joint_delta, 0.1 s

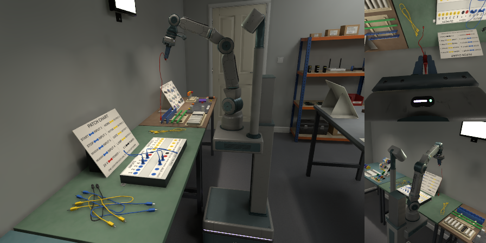R joints 30 3 40 66 -4 94 8, 491 45 581, 31 1 -95, -1 100 1, 11. Torso joints 521. Base. Camera 36 1477 639, 24 -92 -32, -97 -23 -5

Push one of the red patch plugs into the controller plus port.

R500500500500500500500489 B500500500
